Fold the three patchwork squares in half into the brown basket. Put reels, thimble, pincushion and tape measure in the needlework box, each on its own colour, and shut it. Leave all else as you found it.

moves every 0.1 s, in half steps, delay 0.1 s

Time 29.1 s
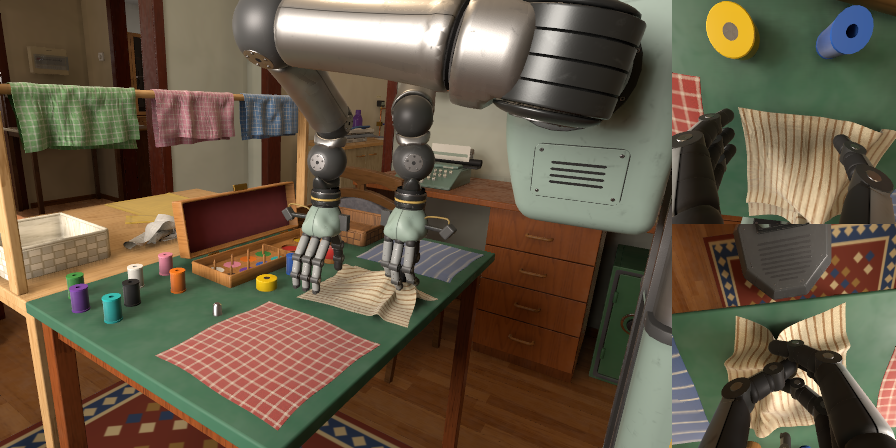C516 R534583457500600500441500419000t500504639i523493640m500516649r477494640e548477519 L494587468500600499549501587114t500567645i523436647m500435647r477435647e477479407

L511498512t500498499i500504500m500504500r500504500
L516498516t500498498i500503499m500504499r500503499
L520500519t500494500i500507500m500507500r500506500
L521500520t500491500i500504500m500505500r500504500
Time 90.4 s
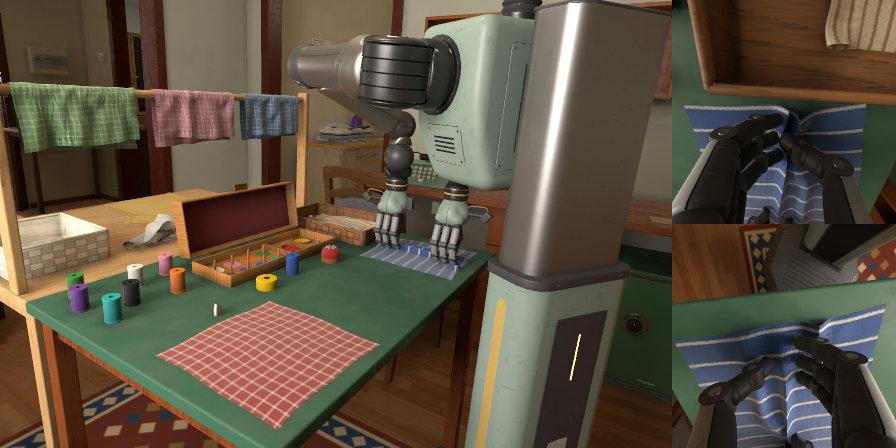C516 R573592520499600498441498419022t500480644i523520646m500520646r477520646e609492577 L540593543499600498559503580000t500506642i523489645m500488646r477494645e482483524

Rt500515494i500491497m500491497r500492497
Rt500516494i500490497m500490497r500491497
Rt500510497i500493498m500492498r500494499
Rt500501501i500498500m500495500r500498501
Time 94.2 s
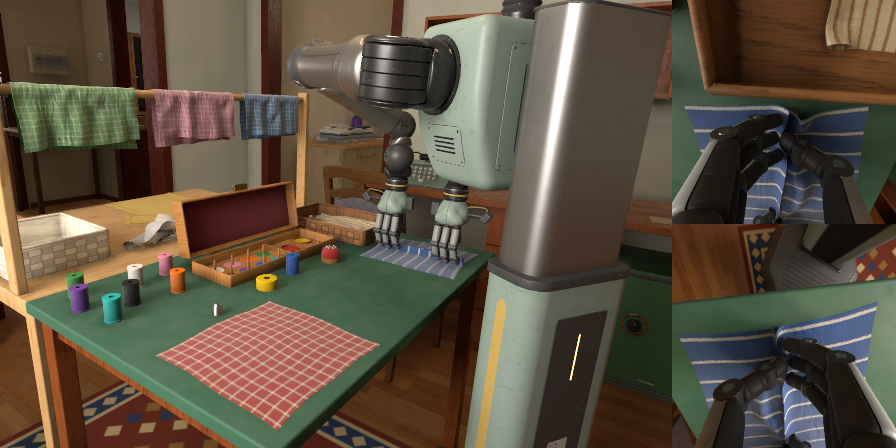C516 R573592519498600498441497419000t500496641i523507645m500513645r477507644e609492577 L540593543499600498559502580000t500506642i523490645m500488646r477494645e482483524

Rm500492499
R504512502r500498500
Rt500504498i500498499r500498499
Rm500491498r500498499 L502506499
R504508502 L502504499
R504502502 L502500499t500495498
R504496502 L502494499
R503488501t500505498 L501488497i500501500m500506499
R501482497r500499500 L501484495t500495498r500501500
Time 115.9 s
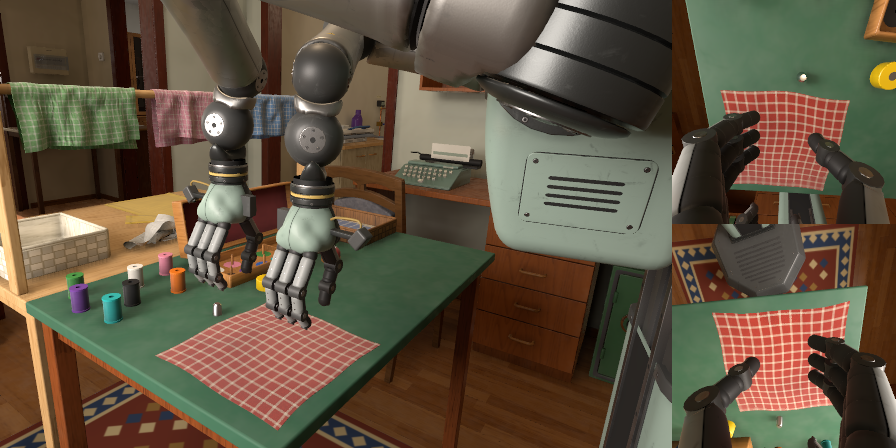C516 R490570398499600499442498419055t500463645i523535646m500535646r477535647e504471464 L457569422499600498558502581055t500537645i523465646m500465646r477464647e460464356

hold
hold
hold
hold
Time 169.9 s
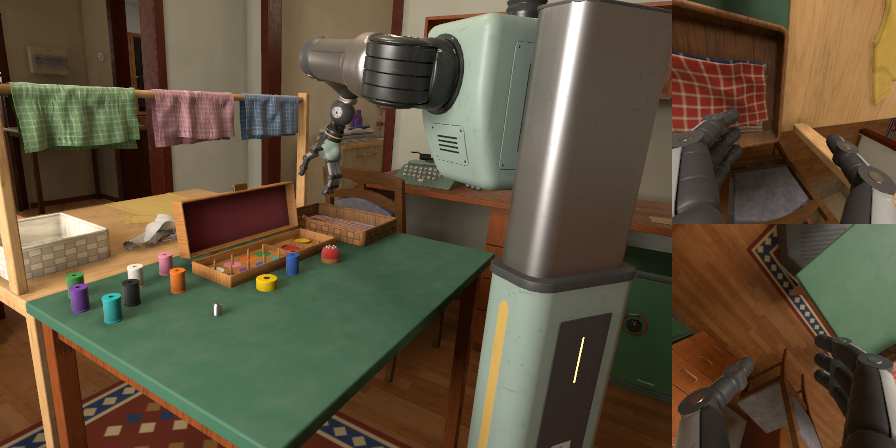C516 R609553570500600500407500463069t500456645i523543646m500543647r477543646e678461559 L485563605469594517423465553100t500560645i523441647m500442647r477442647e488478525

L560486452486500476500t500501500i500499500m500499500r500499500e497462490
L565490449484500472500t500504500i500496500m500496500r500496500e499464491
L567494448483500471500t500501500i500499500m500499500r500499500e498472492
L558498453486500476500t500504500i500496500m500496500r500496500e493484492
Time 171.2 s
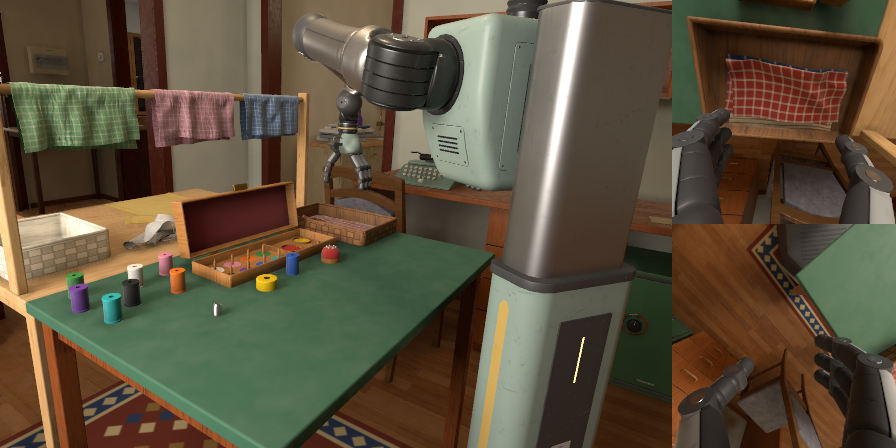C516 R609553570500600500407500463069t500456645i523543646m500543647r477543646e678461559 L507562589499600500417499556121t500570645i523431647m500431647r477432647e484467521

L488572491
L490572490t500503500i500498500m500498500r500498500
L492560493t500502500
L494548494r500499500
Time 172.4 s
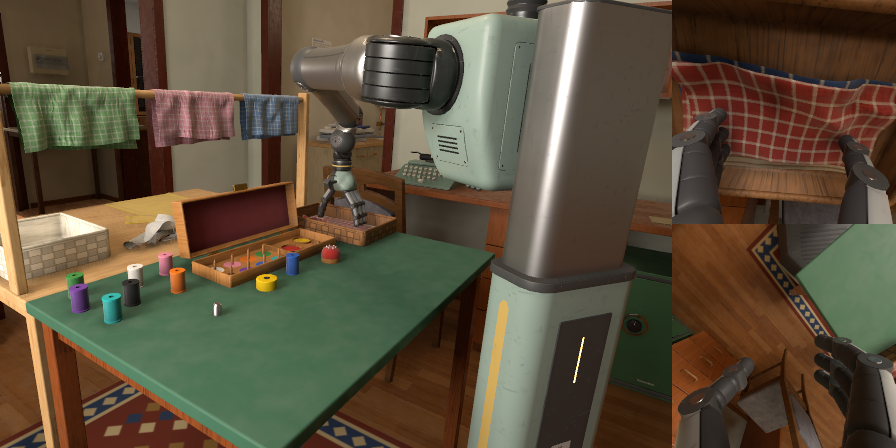C516 R609553570500600500407500463069t500456645i523543646m500543647r477543646e678461559 L504589587501600499417501556126t500574645i523428647m500428647r477428646e483484523

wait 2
L500502496
L500504496
L499506498
L499506498
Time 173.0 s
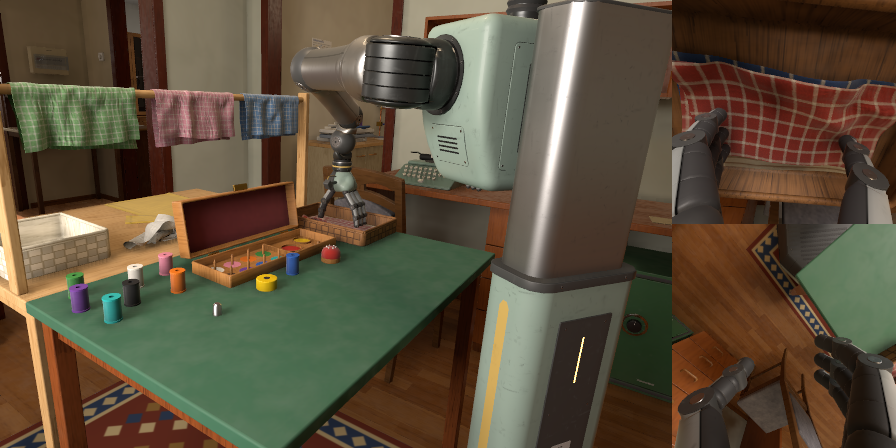C516 R609553570500600500407500463069t500456645i523543646m500543647r477543646e678461559 L504589587501600499417501556126t500574645i523428647m500428647r477428646e483485524

L499506498
L498506497
hold
hold
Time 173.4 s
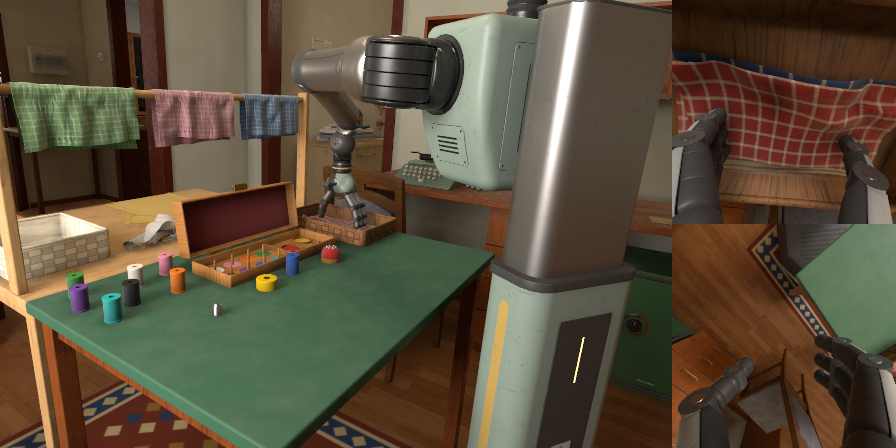C516 R609553570500600500407500463069t500456645i523543646m500543647r477543646e678461559 L504590587501600499417501556126t500574645i523428647m500428647r477428646e484485524

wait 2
L501502497
L501504497
L499506498
hold
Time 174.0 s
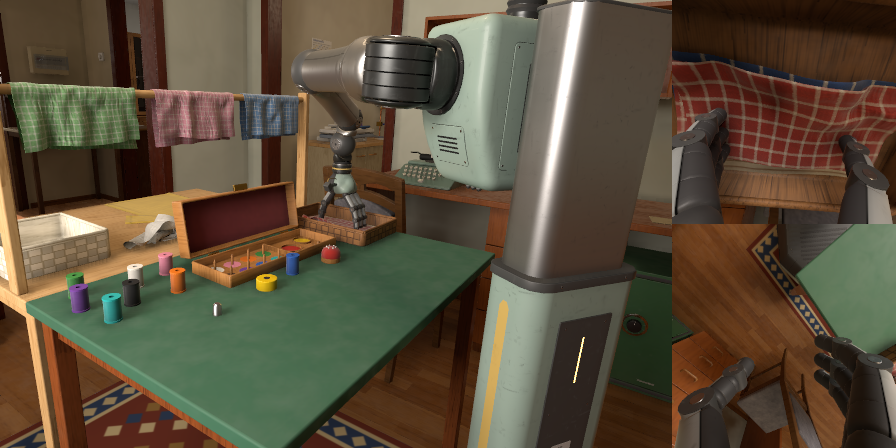C516 R609553570500600500407500463069t500456645i523543646m500543647r477543646e678461559 L504591587501600499417501556126t500574645i523428647m500428647r477428646e484485524

L500504496
hold
hold
L499502498t500499500
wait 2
L500504496503500501500
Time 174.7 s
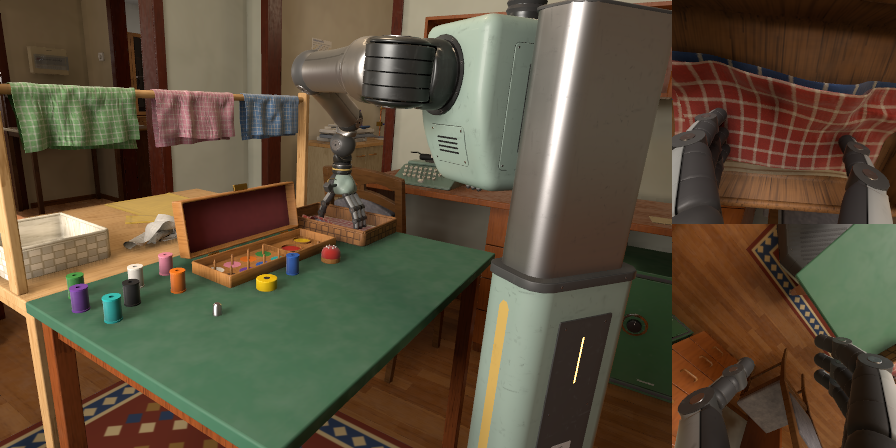C516 R609553570500600500407500463069t500456645i523543646m500543647r477543646e678461559 L504591587500600499417501556126t500574645i523428647m500428647r477428646e484486524

hold
L499502498501500502500
L500504500t500499501
L504504502
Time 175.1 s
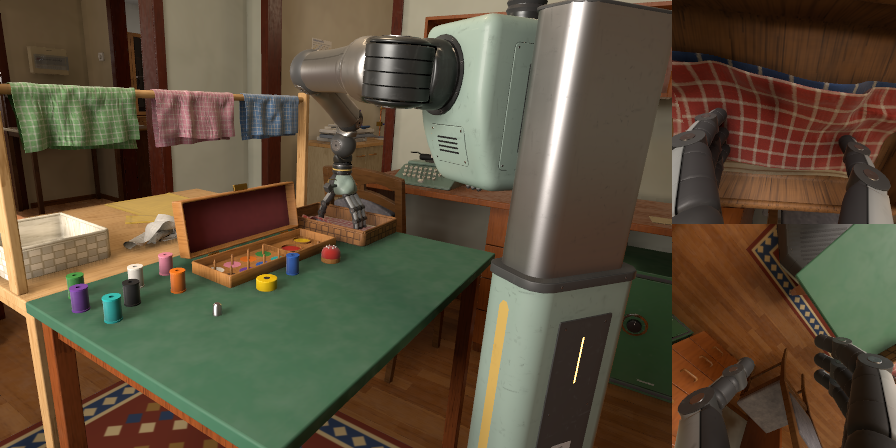C516 R609553570500600500407500463069t500456645i523543646m500543647r477543646e678461559 L504591587500600500417500556126t500574645i523428647m500428647r477428646e483486524

L505504504
L503504505
L502504503
L501504502
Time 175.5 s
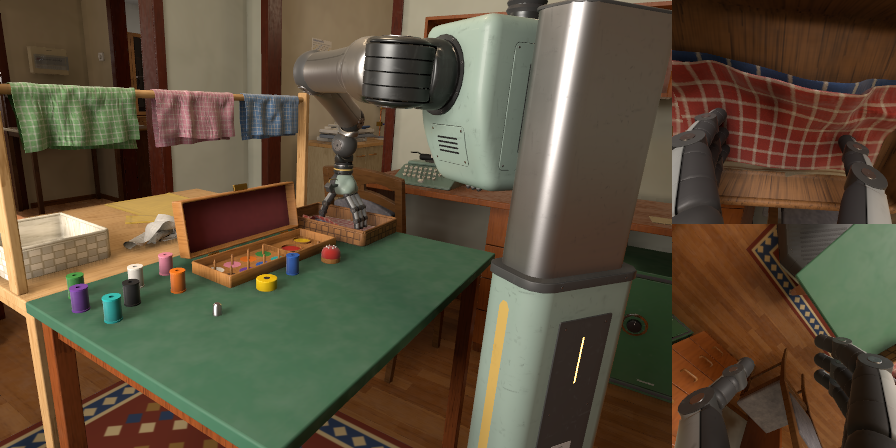C516 R609553570500600500407500463069t500456645i523543646m500543647r477543646e678461559 L505591588499600500417500556126t500574645i523428647m500428647r477428646e485486524

hold
Lt500499500
Lr500501501
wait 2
L502504499
L503504501
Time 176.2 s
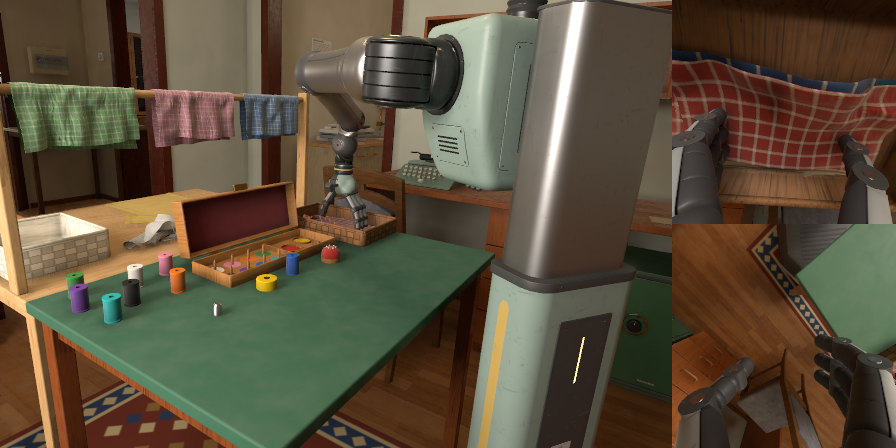C516 R609553570500600500407500463069t500456645i523543646m500543647r477543646e678461559 L505591589499600500417500556126t500573645i523428647m500428647r477427647e486486525

L504504502r500502500
L504504502
L504504502
L502504503r500502501
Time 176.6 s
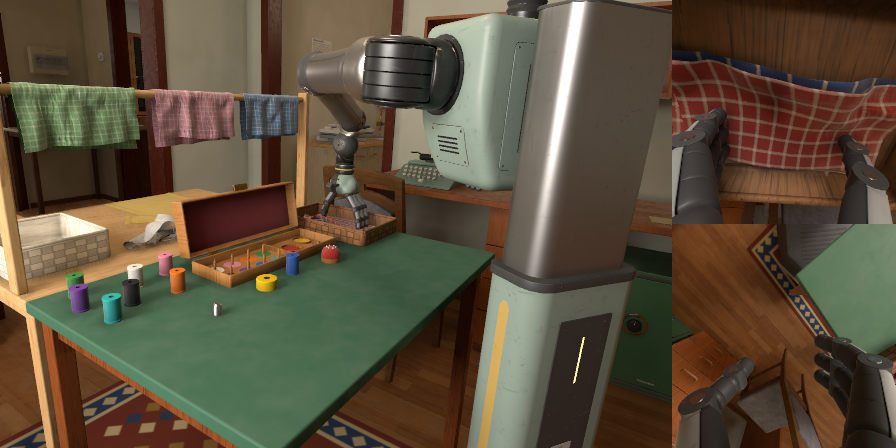C516 R609553570500600500407500463069t500456645i523543646m500543647r477543646e678461559 L506591590499600500417500556126t500573645i523428647m500428647r477428646e487486525

Lt500501500
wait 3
Lt500499500
hold
hold
L499502498
L499500498
L499492498
L499484498
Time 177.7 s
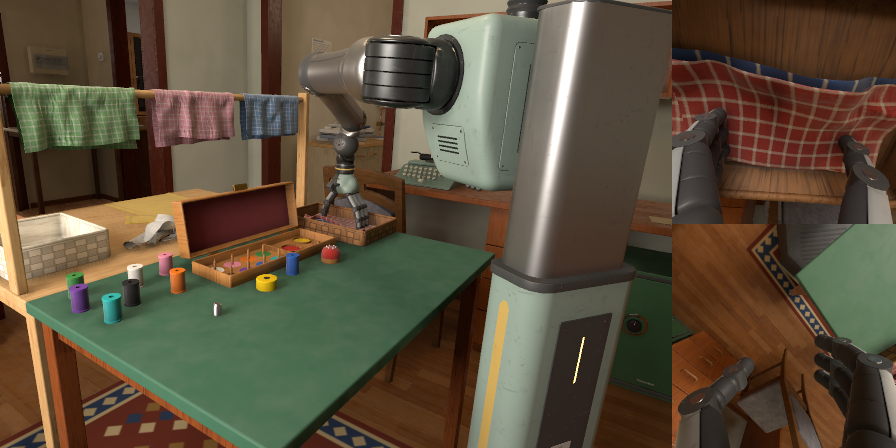C516 R609553570500600500407500463069t500456645i523543646m500543647r477543646e678461559 L506591590500600500417500556126t500573645i523428647m500428647r477428647e488486526

L501476497r500501500
L500472496r500499500
L500468496
L499464494t500498500i500502500m500502500r500501499e498470497
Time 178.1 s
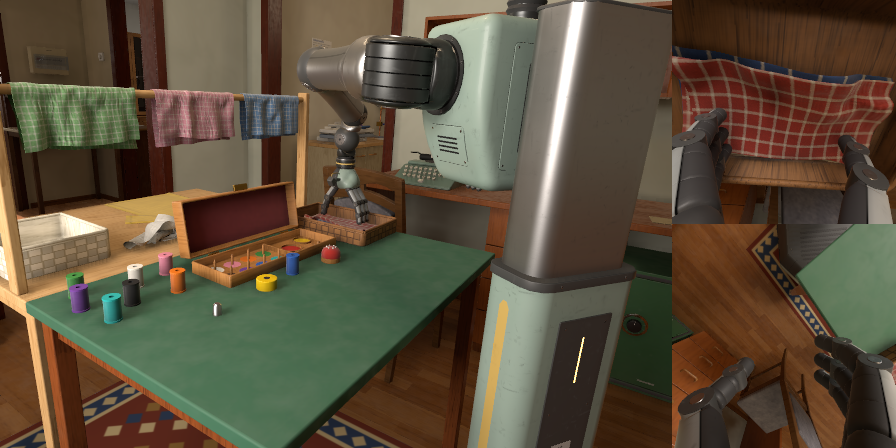C516 R609553570500600500407500463069t500456645i523543646m500543647r477543646e678461559 L506585590499600500417499556126t500573645i523428647m500428647r477429647e486482525

L498454489t500497501i500502501m500502501r500501500e493462492
L499446482t500490503i500505502m500505502r500505501
L498436473t500498500i500502500m500503500r500502500
L499432470t500498499i500503499m500503499r500504499
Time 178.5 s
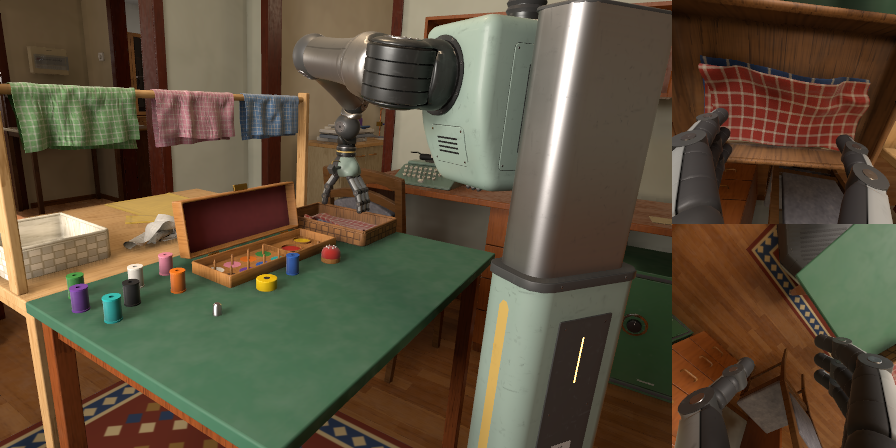C516 R609553570500600500407500463069t500456645i523543646m500543647r477543646e678462559 L506576589499600500417499556121t500570646i523430647m500430647r477431647e484476523

L498442473t500500498i500502499m500502499r500503499
L500458479t500498499i500503499m500503499r500504499
L500478488t500497500i500503500m500503500r500502500
Lt500493502i500504501m500504501r500504501
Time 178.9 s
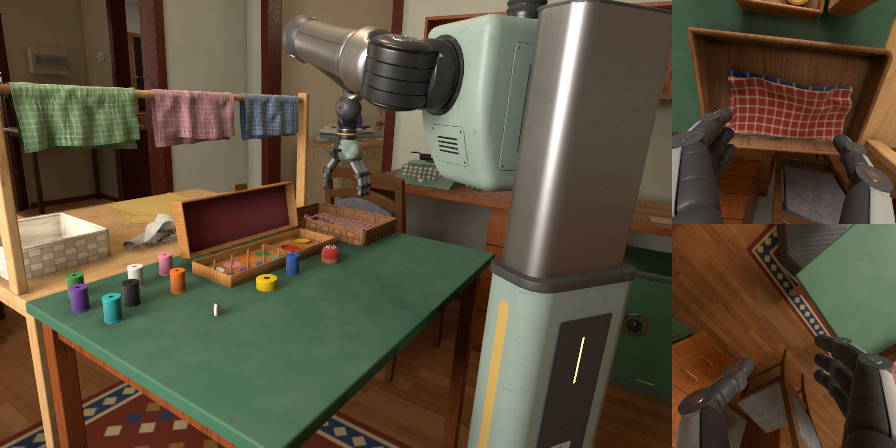C516 R609553570500600500407500463069t500456645i523543646m500543647r477543646e678462559 L506564584499600500417499556114t500567645i523435647m500435647r477436647e479468518

Lt500501500i500501500m500501500r500501500
Lt500499500i500501500m500501500r500502500
L499500494t500502499r500500499
L499490482500494500500t500500499i500499500r500501500
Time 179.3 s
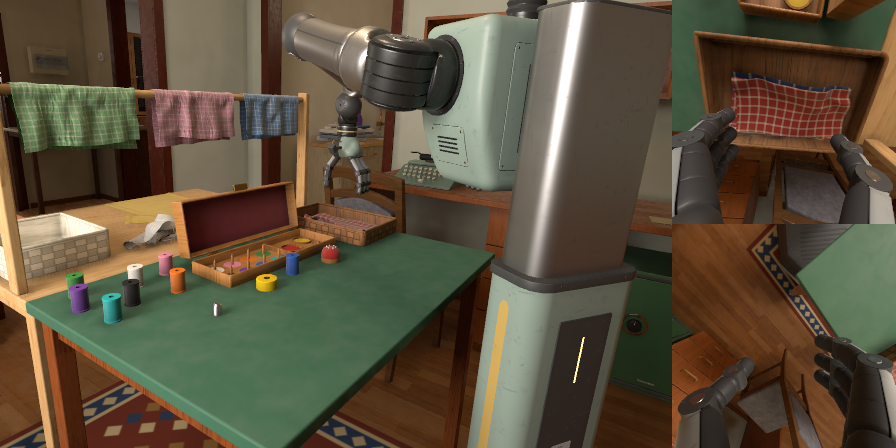C516 R609553570500600500407500463069t500456645i523543646m500543647r477543646e678462559 L506563583499600500417499556109t500565646i523437647m500438647r477439647e479467518

L497478467500484500500t500492501i500504501m500504501r500504501
L496466449500476500500t500499499i500500499m500500499r500502500e473462469
L492462435500470500500t500497500i500503500m500503500r500503500e467452459
L490470432500466500500t500498499i500503499m500503499e468454456
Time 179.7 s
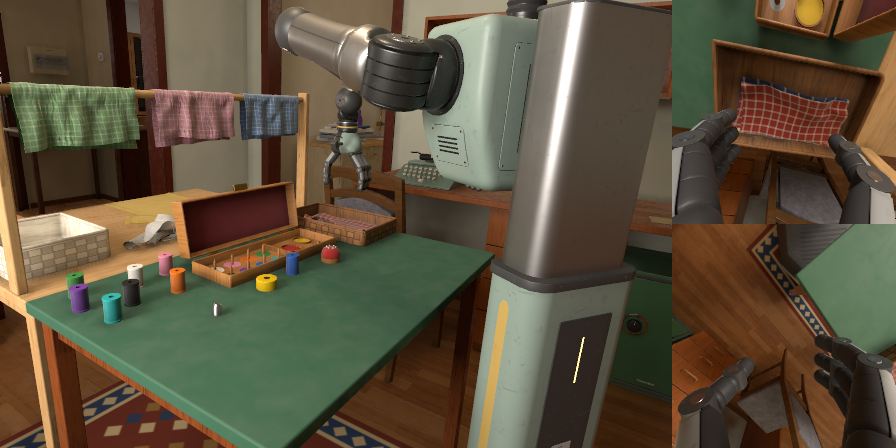C516 R609553570500600500407500463069t500456645i523543646m500543647r477543646e678461559 L506557576499600500410499544104t500561645i523439647m500440647r477441647e472461511

L487484434500466500500t500498500i500501500m500501500e468466456
L484490436500466500500t500487501i500506501m500506501r500507501
L480494438499466498500t500499500i500502500m500502500r500503500
L480496438499466498500t500498500i500504500m500503500
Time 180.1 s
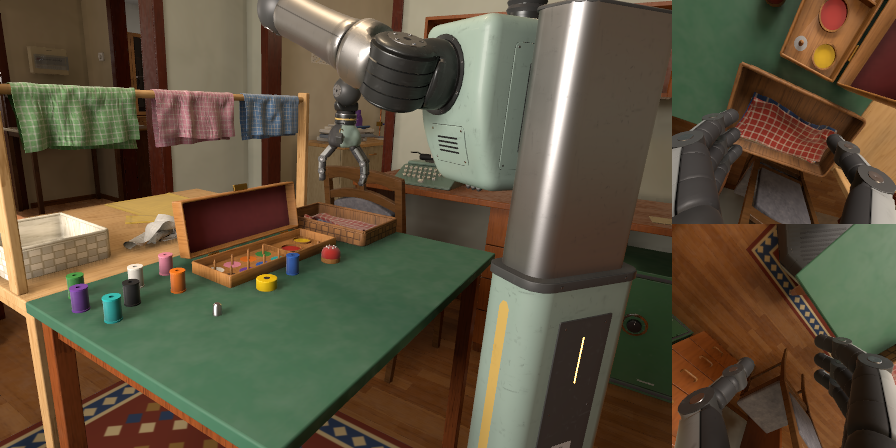C516 R609553570500600500407500463069t500456645i523543646m500543647r477543646e678461559 L504553563499600501403499523098t500558645i523442647m500442647r477444647e466456504

L480496438498466501500t500497500m500502500r500502500e467494459
L478498439498466501500t500502500i500500499m500500499r500500499e473486458
L478498441500466500500t500499500i500502500m500502500r500501500
L478498441499466498500t500496500i500503500m500503500r500502500
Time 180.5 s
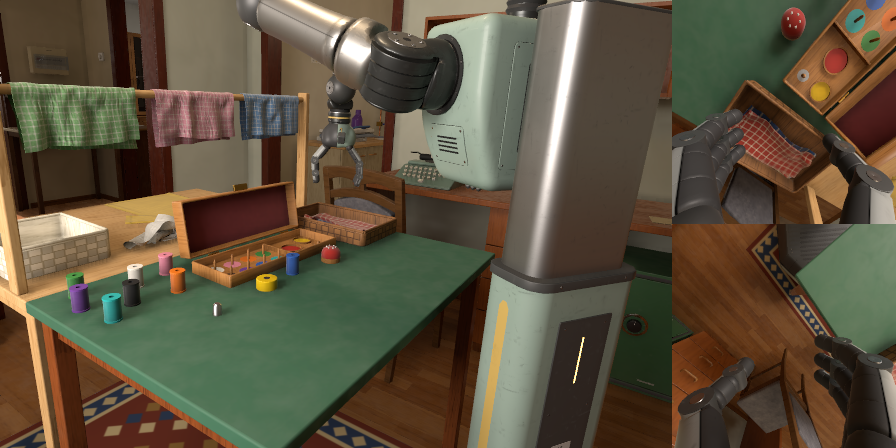C516 R609553570500600500407500463069t500456645i523543646m500543647r477543646e678461559 L499552550499600500400499497091t500555646i523445647m500446647r477447647e458456494

L475500445499468498500t500500499i500501500m500501500r500500501e474496455
L477502456500474500500t500497500i500502500m500502500r500502500e485484462
L484502468500482500500t500501500i500499500m500499500r500499500e495486475
L492502482498490501500t500501500i500499500e495496487
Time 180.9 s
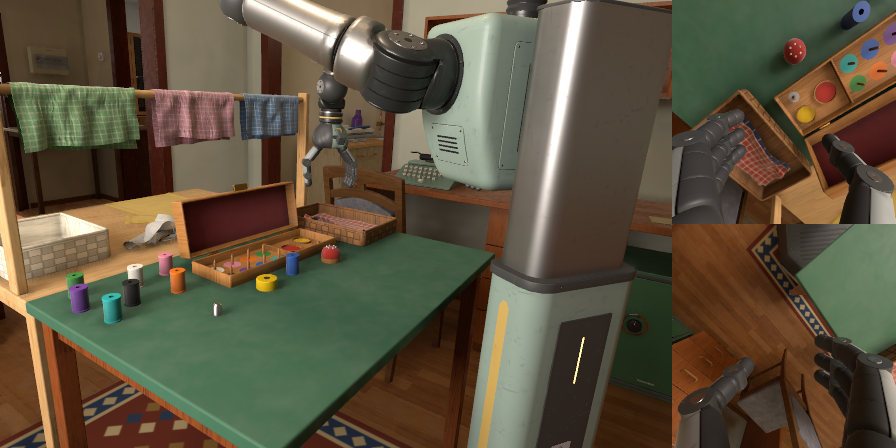C516 R609553570500600500407500463069t500456645i523543646m500543647r477543646e678461559 L494552538499600500404499473088t500554645i523447647m500448647r477448647e452454483

Li500499500m500499500e499500498
hold
hold
hold
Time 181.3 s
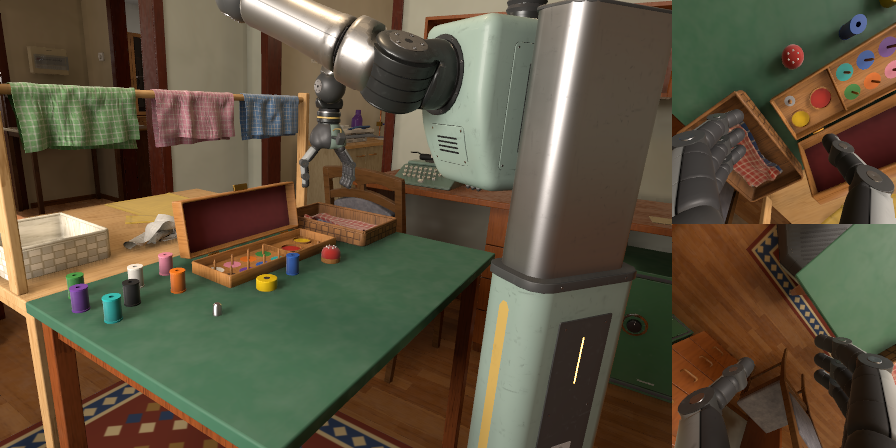C516 R609553570500600500407500463069t500456645i523543646m500543647r477543646e678461559 L493552537499600500405499470090t500554645i523447647m500447647r477447647e451454482

B500501507
B500503518
B501506531
B501508544
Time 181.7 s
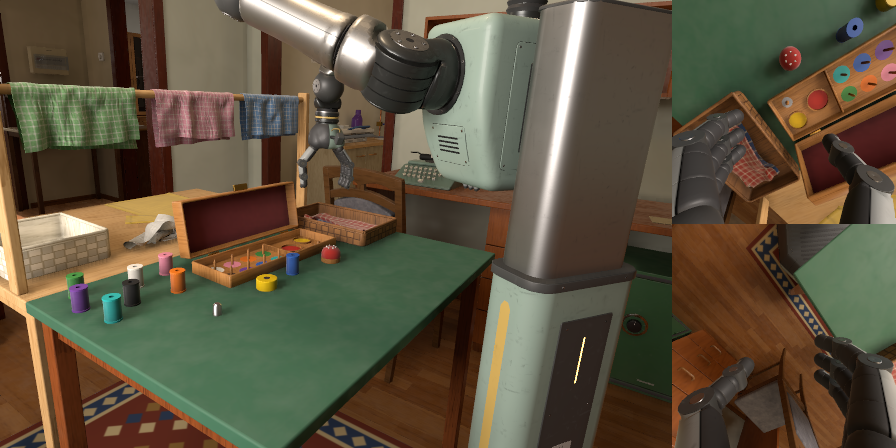C516 R606553571500600500408499461069t500456645i523543646m500543647r477543646e675461561 L491551535499600499405499468090t500554645i523447647m500447647r477447647e450454479

B501510555
B501511564
B501512568
B501513574
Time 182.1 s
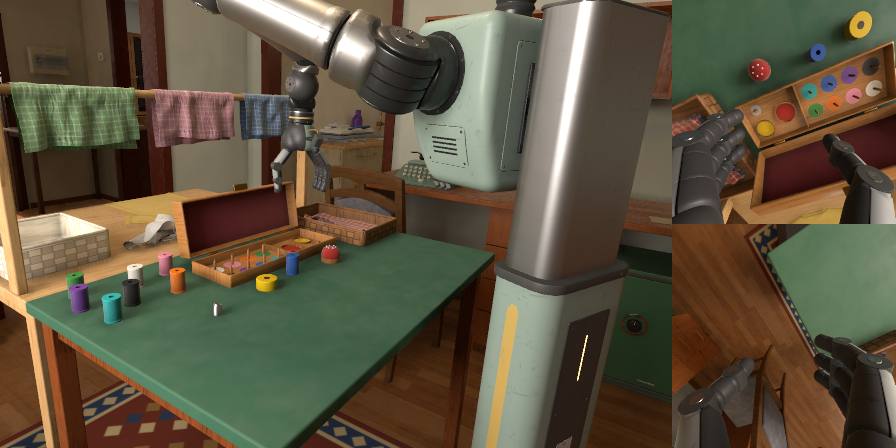C516 R583553571500600500415500447069t500456645i523543646m500543647r477543646e653461573 L475552518499600499412499453090t500554645i523447647m500447647r477447647e444454457

B501513575
B501513576
B501512573
B501511567
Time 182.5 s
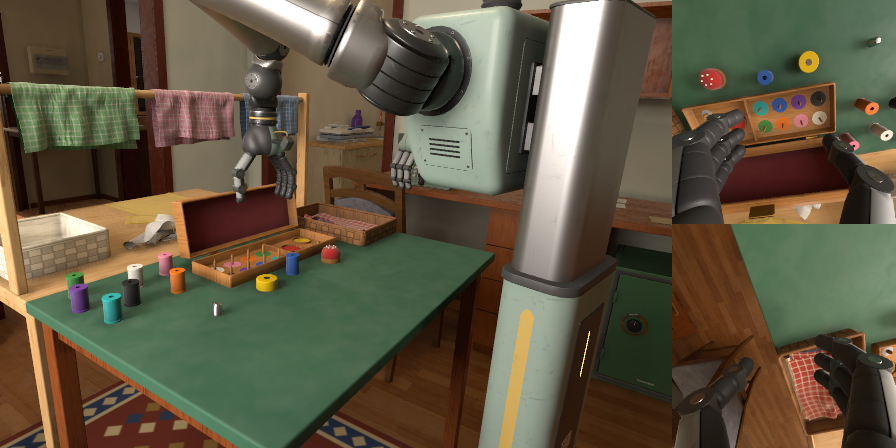C516 R550553566500600500429500429069t500456645i523543646m500543647r477543646e618461583 L457552490499600499424499435090t500554645i523447647m500447647r477447647e441454423

B501510559
B501509551
B501507539
B501505527
